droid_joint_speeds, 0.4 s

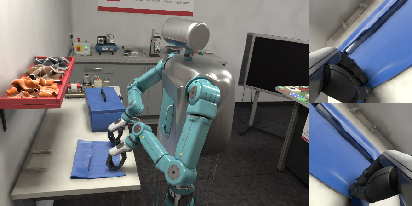R joints 44 40 -84 128 6 -89 86, 355 -124 30, 1 0 -100, 100 -2 1, 0, tips 14 40 124, 21 44 123, 5 49 125. L joints 21 25 -62 121 -7 -90 64, 359 77 15, 2 0 -100, -100 1 -2, 9, tips 15 -36 123, 21 -59 124, 4 -61 124. Torso joints 387. Base. Camera 441 1133 768, -21 -91 -37, -98 20 6

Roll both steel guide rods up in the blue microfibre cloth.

[0.00, 0.00, 0.00, 0.00, 0.00, 0.00, 0.00, 1.00, 0.000, 0.000, 0.000, 0.000, 0.000, 0.000, 0.000, 0.000, 0.000, 0.01, -0.01, 0.01, -0.03, 0.01, 0.02, -0.01, 0.97, 0.000, -0.006, -0.002, 0.000, 0.007, -0.001, 0.000, 0.004, 0.000, 0.000, 0.000, 0.000, 0.000]
